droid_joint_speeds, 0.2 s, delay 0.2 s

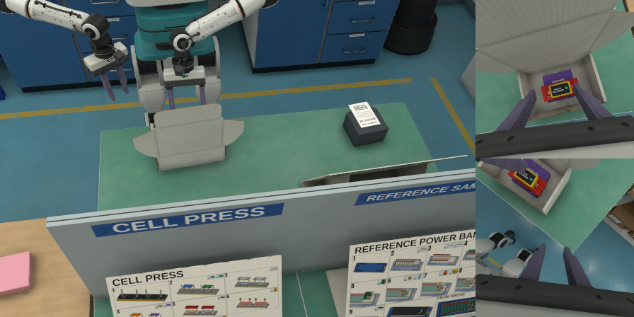R joints 112 58 -106 119 100 -81 32, 409 -231 192, 7 7 -100, 45 -89 -3, 40. L joints 106 8 -110 91 84 -69 80, 523 -12 155, 36 -1 -93, -9 -100 -2, 86. Torso joints 398. Base. Camera 1522 -98 1272, -57 15 -81, 21 98 3

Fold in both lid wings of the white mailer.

[-0.17, -0.45, 0.26, -1.15, 0.34, -0.04, -1.96, 0.69, 0.24, 0.90, 0.10, 0.39, 0.08, 0.25, -1.94, 0.33, 0.000, 0.000, 0.000, 0.00]
